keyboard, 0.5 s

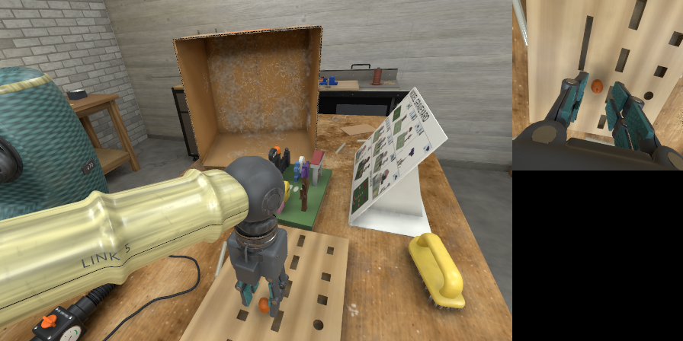R -22 415 265, 0 100 0, 91 0 -41, 39. Base. Camera 479, -4 51 86, 100 8 0

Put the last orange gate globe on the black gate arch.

> f23 w1
